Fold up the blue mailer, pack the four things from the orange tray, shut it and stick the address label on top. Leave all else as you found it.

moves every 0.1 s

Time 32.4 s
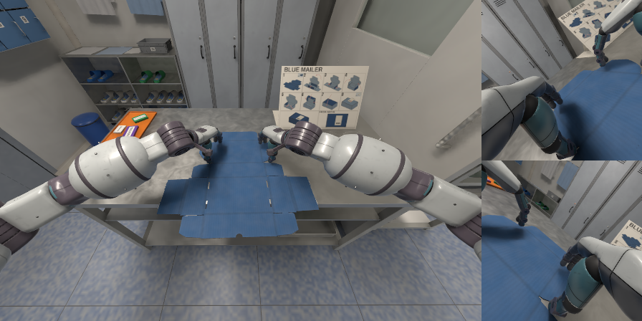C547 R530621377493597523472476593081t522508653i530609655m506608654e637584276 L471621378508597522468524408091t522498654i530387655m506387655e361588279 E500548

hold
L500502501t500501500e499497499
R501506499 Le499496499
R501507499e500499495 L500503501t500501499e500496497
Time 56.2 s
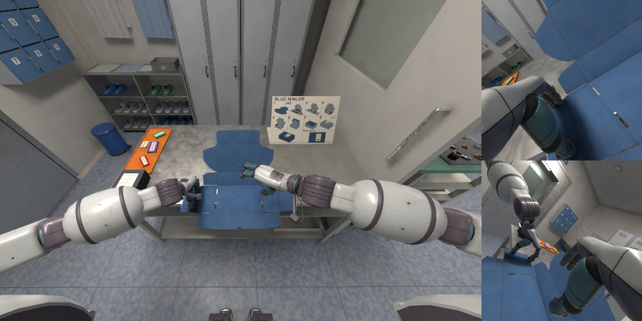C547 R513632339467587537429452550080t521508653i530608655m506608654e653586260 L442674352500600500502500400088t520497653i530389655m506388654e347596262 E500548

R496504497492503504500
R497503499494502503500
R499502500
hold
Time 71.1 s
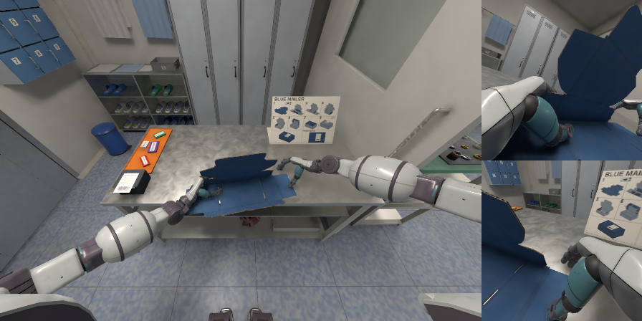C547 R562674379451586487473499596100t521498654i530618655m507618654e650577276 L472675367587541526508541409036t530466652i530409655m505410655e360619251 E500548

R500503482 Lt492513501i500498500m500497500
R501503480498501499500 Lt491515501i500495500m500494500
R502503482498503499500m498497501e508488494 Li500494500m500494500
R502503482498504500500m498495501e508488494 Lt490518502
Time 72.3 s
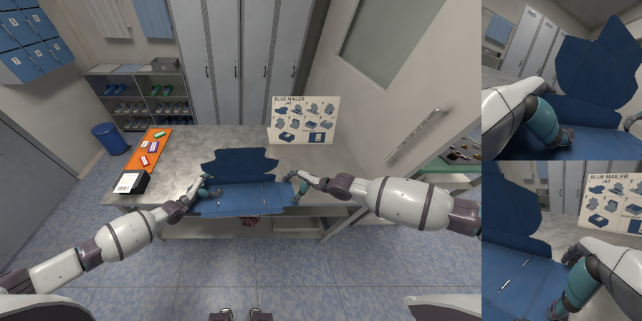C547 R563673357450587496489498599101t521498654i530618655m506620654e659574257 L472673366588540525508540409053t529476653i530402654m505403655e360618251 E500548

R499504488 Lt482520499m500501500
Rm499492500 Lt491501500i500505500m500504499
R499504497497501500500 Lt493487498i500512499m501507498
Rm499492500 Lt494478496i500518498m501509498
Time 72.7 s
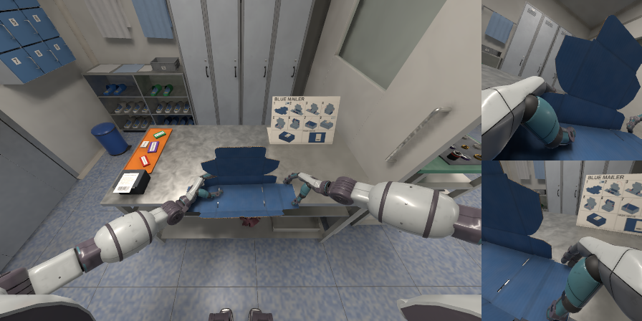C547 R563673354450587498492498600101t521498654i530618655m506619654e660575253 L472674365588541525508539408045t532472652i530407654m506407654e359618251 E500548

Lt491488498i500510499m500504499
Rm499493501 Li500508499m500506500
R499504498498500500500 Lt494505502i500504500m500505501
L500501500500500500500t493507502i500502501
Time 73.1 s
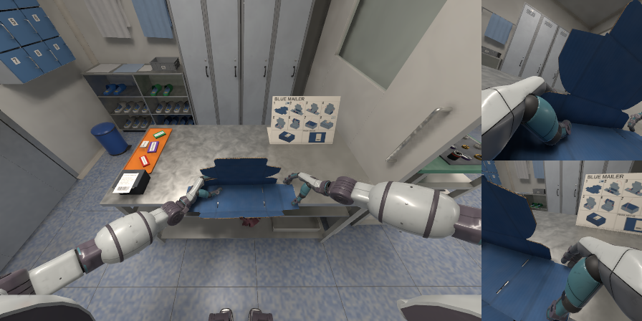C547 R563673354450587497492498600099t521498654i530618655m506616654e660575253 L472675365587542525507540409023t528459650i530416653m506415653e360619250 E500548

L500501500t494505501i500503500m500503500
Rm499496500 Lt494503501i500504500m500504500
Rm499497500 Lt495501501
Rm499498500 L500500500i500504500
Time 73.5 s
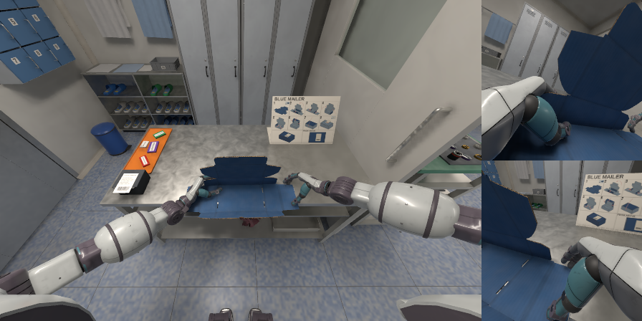C547 R563673354450587497492498600099t521498654i530618655m506616654e660575253 L472674366587542525508540409022t527461651i530418654m506419654e360618250 E500548

Lt495500500i500505499m500502500
Rm499499501 Lt496499500i500505499m500503500
Lt497498500i500505499
Lm500502500
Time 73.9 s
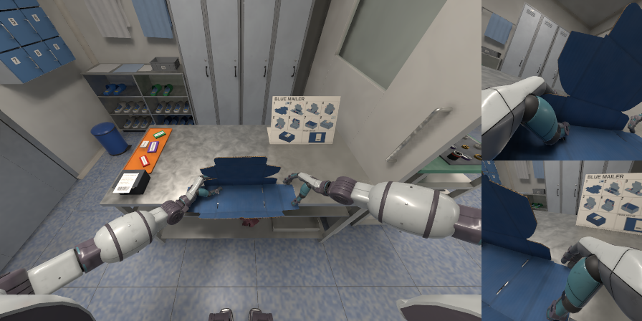C547 R563673354450587497492498600099t521498654i530618655m506616655e660575253 L472674366587542525507540409017t524459651i530421654m506422654e360618250 E500548

Rm500500501 L500500500t498499500i500504499m500502500
Lt498499500i500504500
Rm500501500 Lt499498500i500504500m500502500
Rm499501500
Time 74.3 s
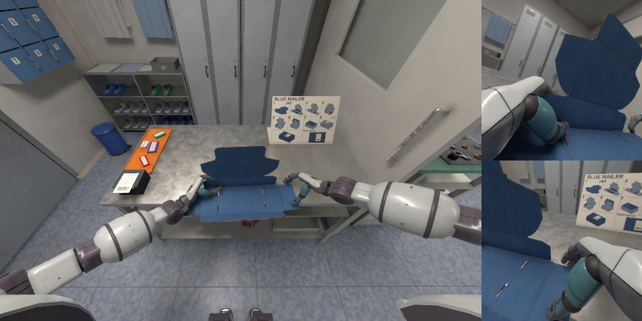C547 R563673354450587497492498600099t521498654i530618655m506616655e660575253 L472674366587542525507540409013t522458652i530425654m506424654e359618250 E500548

Lt500498500i500502500m500502500
R497501505498499500500m499502501 L501505499t500503500i500498500m500498500
R494496514498498500500 L501510498501500500500t499514501i500486501m500486501
R490492521499498500500m499502500 L501511498t499526502i500479501m500482501
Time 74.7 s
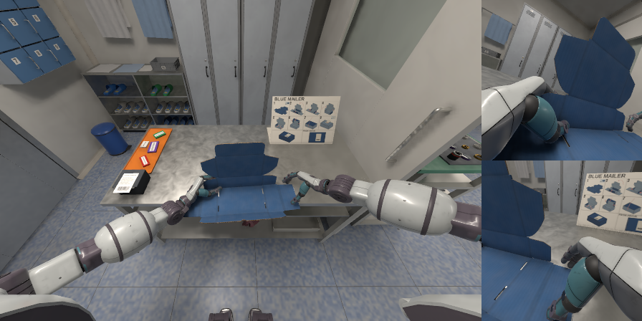C547 R562672356450587496491499600100t521498654i530618655m505618655e659575256 L472675366587541526508541409014t525456651i530422654m506421654e360619251 E500548

R486491521499498500500m500501500 L501510498t497529503i500477501m500481501
R480495514499498500500m501500499 L501510498t493532502i500484500m500486500
R474500506 L502511497t490533501i500493500
R478502501 Lt486534500
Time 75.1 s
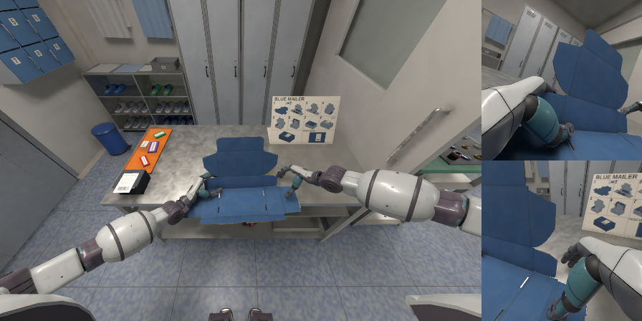C547 R554670362450586494488500599100t521498654i530618655m506618654e655577263 L472675367587541526508541409047t531467651i530399655m506401655e360619251 E500548

Lt484537500i500501500
R499499501 Lt481536499m500499500
Lt477533498
Lt475531497
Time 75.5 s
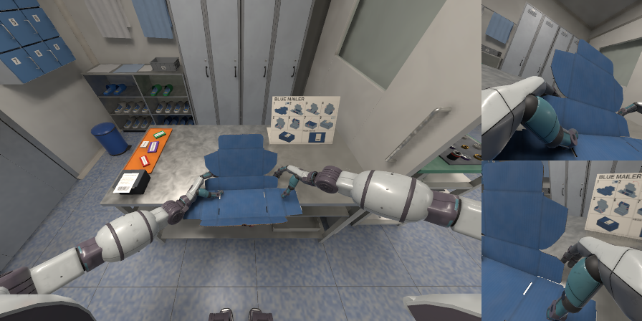C547 R551670362450586494488500599100t521498654i530618655m506618654e654579264 L472674367588540525508539408061t535481653i530399655m506399655e360618251 E500548

Lt474529496
Lt472528495
hold
R500499502 Lt470524495
Lt469521495
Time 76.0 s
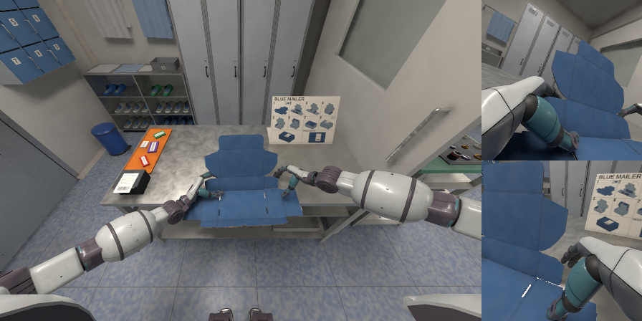C547 R552670362450586494488500599100t521498654i530618655m506618654e654579264 L472674367588540525509538408065t534485653i530399655m506399655e360618251 E500548

R499500502 Lt467518495
Lt466514494
Lt466511494
Lt466509494
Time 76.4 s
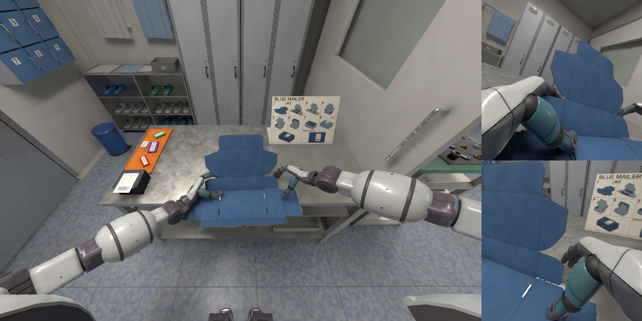C547 R551670363450586494488500599100t521498654i530618655m506618654e654579264 L473674366588540524509537408063t532483651i530399655m506399655e360618251 E500548

R500500502 Lt466510495
Lt466510495
Lt466510495
Lt465510495
hold
Lt465509495
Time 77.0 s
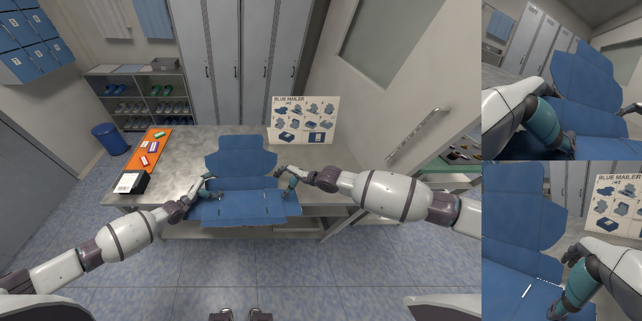C547 R551670363450586494488500599100t521498654i530618655m506618654e654579264 L473674366588540524509537408063t530482650i530399655m506399655e360619251 E500548

Lt464509495
hold
hold
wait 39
R518498503t500502500i500497500m500496500
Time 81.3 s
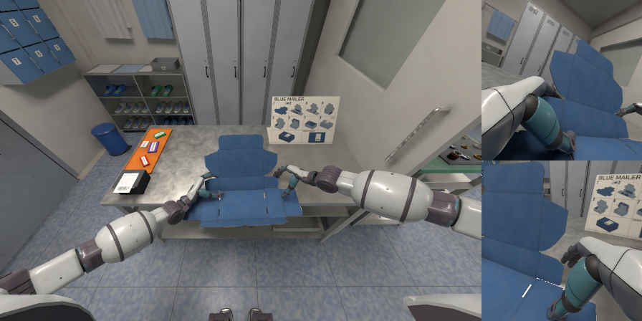C547 R552670363450586494488500599100t521498654i530618655m506618654e654579264 L473674366588540524509537408063t530482650i530399655m506399655e360619251 E500548

R535493502500499500500t500506500i500493500m500495500 L496516500
R540486494502497499500t500509500i500495500m500495500 L496514500
R531481481505495498500t500503500i500495500m500495500 L496513500
R513473467508493496500t500503500i500495500m500495500 L496512504
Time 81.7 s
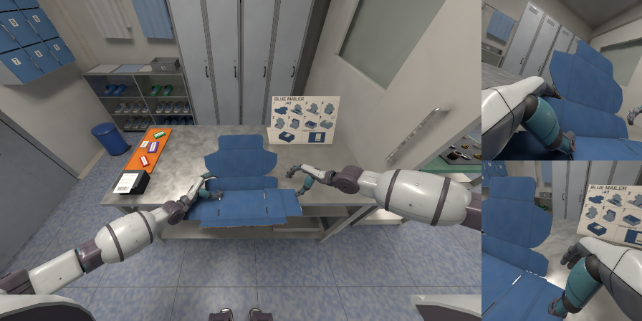C547 R567662357452588497483495598087t521505654i530611655m506612654e660568256 L473673366588540524509537408063t528483650i530399655m506399655e359619250 E500548

R493469458511490495500t500499500i499500500m499500500 L496512509
R469473465514487494500t500510500i499495500m500498500 L496513513
R451481479515485495500t500499500i500499500e498508499 L496515516
R439488493514485496500t500501500 L496516519t466500495
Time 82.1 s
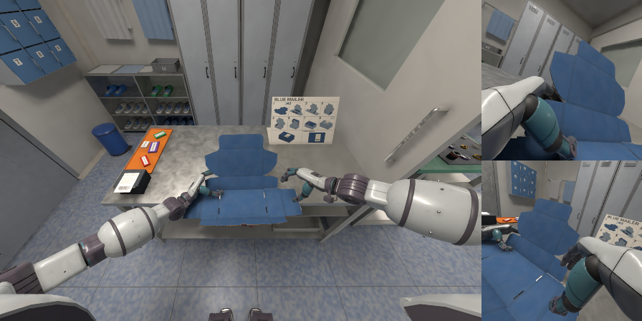C547 R553651345460591508464476590080t521508654i530608655m506609654e664565248 L473673371588540524509537407072t528492650i530399655m506399655e360618255 E500548

R436491502514485496500t500507500i500495500m500496500 L496516519
R436494503513486496500t500501499i500501500m500499500 L497516514t467497495
R437493503514486496500i500501500 L498516509t467496495
R437493503514486496500 L498515506t467495496
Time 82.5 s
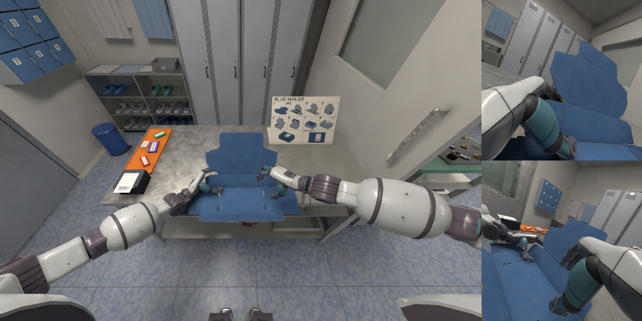C547 R526647346464591519444462574078t521509653i530608655m506608654e657579259 L473673374589540523508536407073t527493649i530399655m506399655e361617259 E500548

R439498505513487496500t500498500e473530534 Lt467493496
R447512511511490498500e471531532 L498516505t468493496
R457527517508492499500e469534525 Lt469495496
R466539519506494500500e469536518 Lt470497496
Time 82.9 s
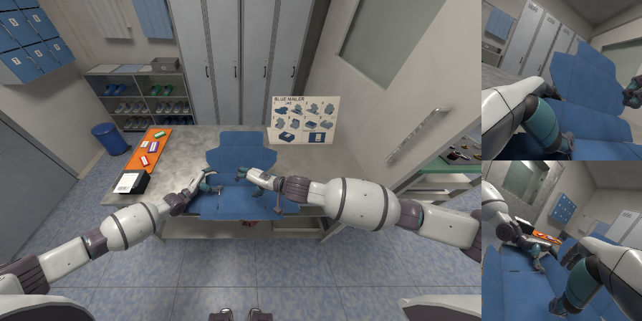C547 R505653350464589527432455558080t521508653i530608655m506608654e645592272 L473673374588541524508537407062t525482650i530399655m506399655e361617258 E500548

R473538520505497500500 Lt470499496
R485527513502499500500 Lt471500496
R495511506
hold
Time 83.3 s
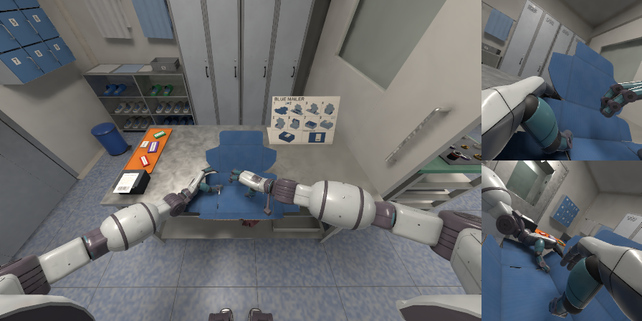C547 R499662355463588529431453555080t521508653i530608655m506608654e637601276 L473673374588541524508537408059t524478650i530399655m506399655e361617258 E500548

Lt471503497
R500502503500500500500
Lt471504497
R498509503500501500500 Lt470506497
R495520502499503500500 Lt470507497
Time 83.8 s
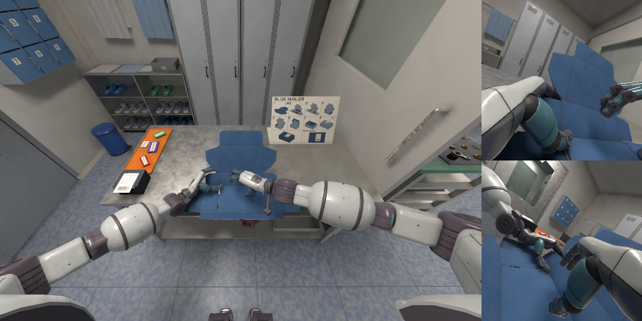C547 R499663355463588530432452555080t521508653i530608655m506608654e636602275 L473673375588540524508538408058t524478651i530399655m506399655e361617258 E500548

R493526501499503500500 Lt470508497
R495521502500502500500 Lt469509497
R499514503 L499511502503500502500t469510497
L500504502502500501500t469511497
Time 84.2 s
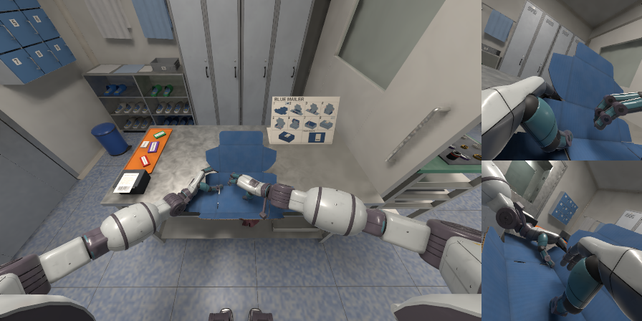C547 R498669355465589530433454558076t521511653i530608655m506608654e633608274 L473672375588540524508538408058t522477652i530399655m506399655e361617259 E500548

Rt501496501 L501498501501500501500t471513496
Rt500494501 L500496499501500502500t475513496
Rt500493501 L499497495t479513496
Rt500492500 L500499490
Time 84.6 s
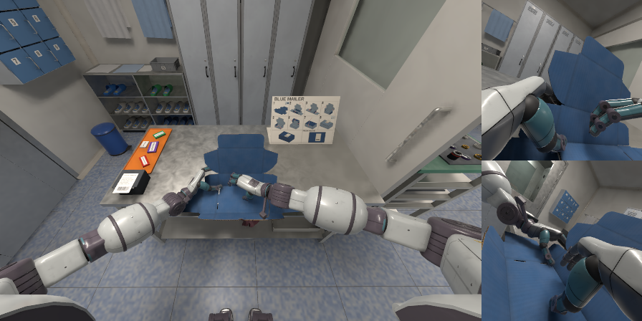C547 R498669354466589529433455559075t522512653i530608655m506608654e633607274 L474668373588540524509538408061t507481651i530399655m506399655e360617255 E500548

Rt499491500 L501501486502501502500t492514499
Rt499490500 L502502485502501502500t497515500
L503502485t502515501
Rt500490499 L505502485501501502500t504513500
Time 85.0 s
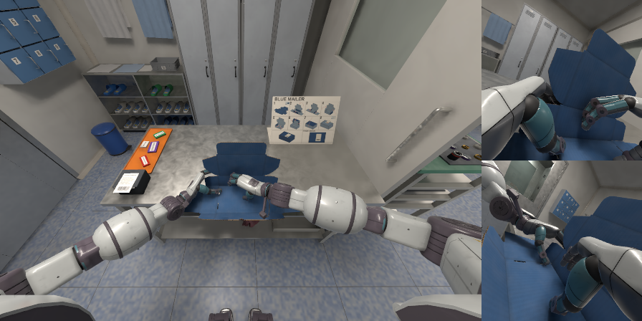C547 R498669354466589529432455559077t522511654i530608655m506608654e633606274 L474667367588541525507539408067t505486652i530399655m506399655e359618250 E500548

Rt500489499 L504504488t509507501
L503509494501500501500t512492501i500505500m500502500
Rt500489500 L502513499t511478500i500512499m500506499
Rt500488500 L502514501t508466496i500518497m500510498
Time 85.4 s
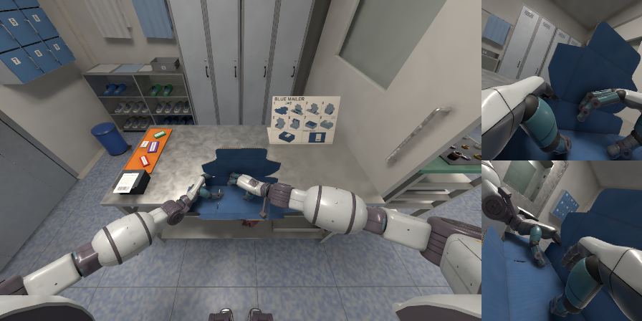C547 R498669354466589529432455558077t521510653i530608655m506607654e633607274 L475670363588541525507540409060t518482653i530403655m506401654e360619247 E500548

Rm499502501 L501513501t503502500i500496500m500498500
Rt500487499m499502500 L500515499i500491501
Rm499503500 L500513499t500518502i500489501
Rt499486499 L500511499t498513501i500495500
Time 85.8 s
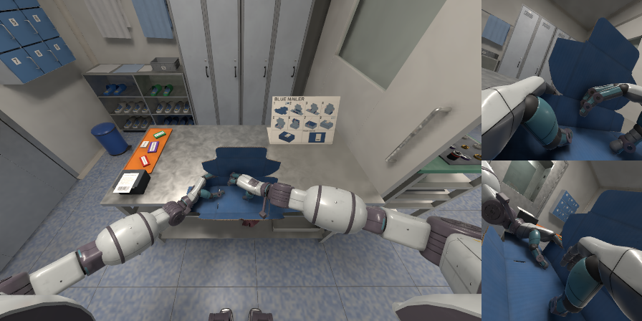C547 R498669355466589529432455558078t522510653i530608655m506608655e633607274 L475673364588541525507541409055t525474652i530397655m506400654e361620249 E500548

Lt496514501
Lt494516501i499501500
Rt500485499 Lt492518500i499503500
L501510498500500500500t491520500i499504500
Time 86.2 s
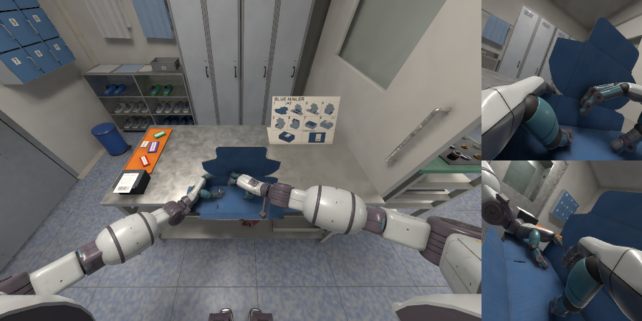C547 R497669355466589529433455558078t521510653i530608655m506609654e633607274 L475673364588541525506541409057t527475653i530395654m506400654e361620249 E500548

L501511498502500500500t490521500i499504500
Rt500484499 L501512497504500500500t489523499i499504500
L501511497504500500500t487525499i499504500
R500504501t500483498m499500500 L502511497503500500500t485526499i499504500
